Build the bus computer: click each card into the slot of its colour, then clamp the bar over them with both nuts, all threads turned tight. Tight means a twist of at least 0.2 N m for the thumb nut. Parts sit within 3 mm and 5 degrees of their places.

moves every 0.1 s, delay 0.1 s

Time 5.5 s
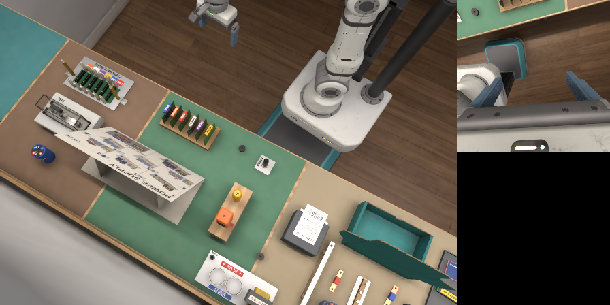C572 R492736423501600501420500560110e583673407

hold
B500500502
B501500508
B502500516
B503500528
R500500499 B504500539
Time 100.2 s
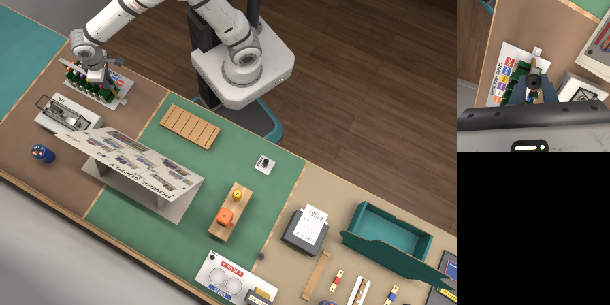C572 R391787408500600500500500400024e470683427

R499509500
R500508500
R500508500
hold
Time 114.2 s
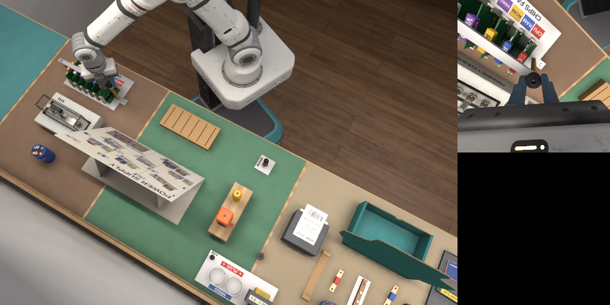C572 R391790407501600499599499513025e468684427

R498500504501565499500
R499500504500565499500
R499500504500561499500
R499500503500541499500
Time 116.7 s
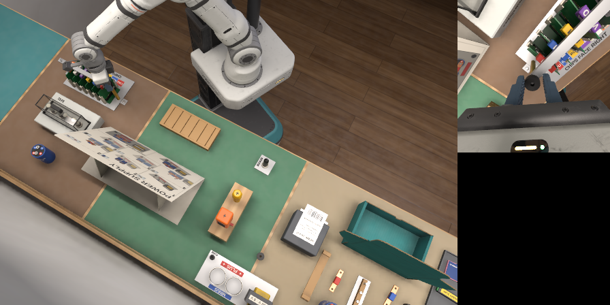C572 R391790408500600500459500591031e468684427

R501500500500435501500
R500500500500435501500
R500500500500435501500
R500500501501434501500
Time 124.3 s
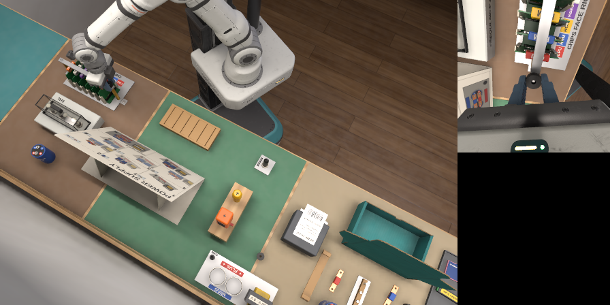C572 R392790407501600500534499594024e468684427

R496499502500561501500
R496499503500561501500
R496499503500561500500
R496499504500562500500
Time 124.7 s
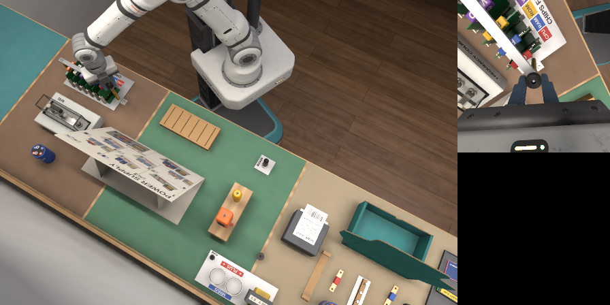C572 R392790407501600499592500540024e468684427

R497500504501563500500
R497500505501562499500
R498500504500562499500
R499500504500558499500
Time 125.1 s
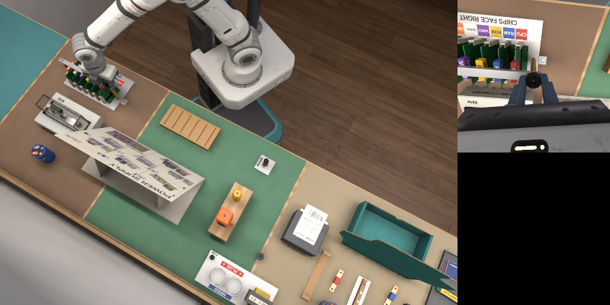C572 R391790407500600499591500458024e468684427

R499500504500539499500
hold
R500500503500504500500
hold
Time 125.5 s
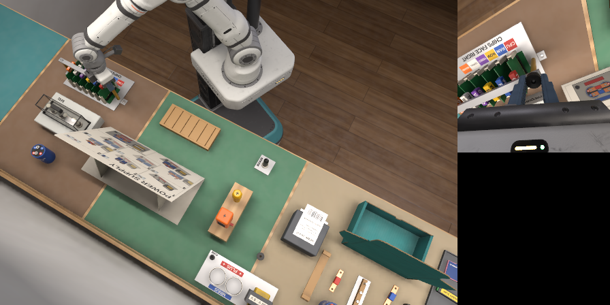C572 R391790407500600499565500424024e468684427

hold
R500500503500477500510
R500500503501452500507
R500500503501438500500
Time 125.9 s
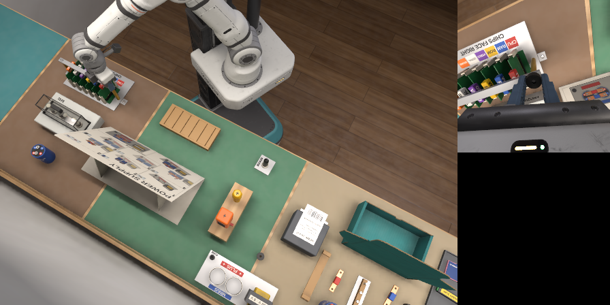C572 R391790407500600499578500437030e468684427

R500500500500437500500
R500500500500437500500
R500500501500436501500
R500500500500436501500
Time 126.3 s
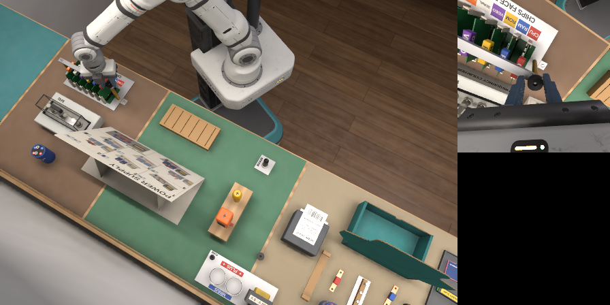C572 R391790408500600500598500519031e468684427

R500500499500445500487
R500500500500485500500
R499500500500530500500
R499500500500557500500
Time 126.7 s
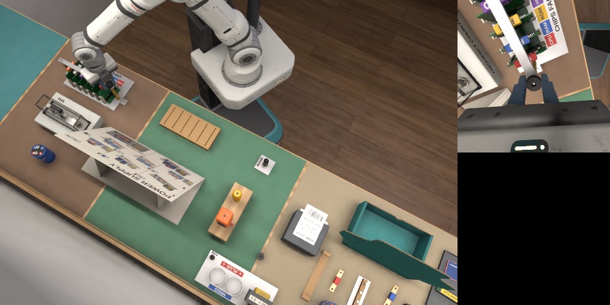C572 R391790408501600500579500561024e468684427

R499500500500563500491
R498500499500564500500
R498500499499565500500
R497500499499565500500
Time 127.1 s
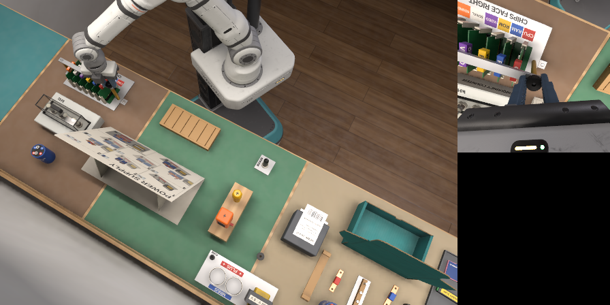C572 R391790408500600500598500481024e468684427

R497500499499561500500
R496500499499541500500
hold
R496500500
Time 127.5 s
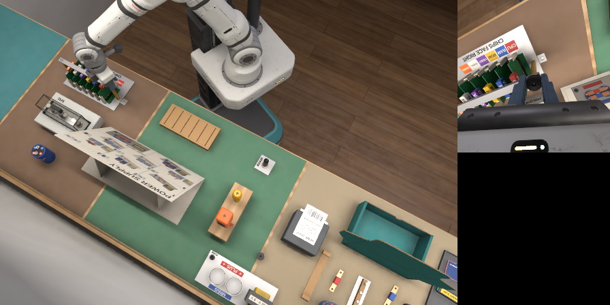C572 R392790408500600500565500424024e468684427

hold
hold
R496500500499515501500
R496500500499526501500
R496500500499523500500
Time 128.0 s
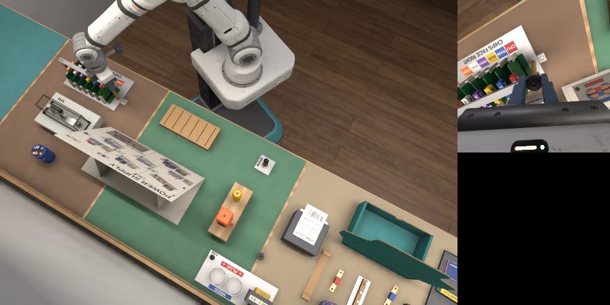C572 R392790408500600500561500421024e468684427

hold
R496500501500505501500
hold
hold
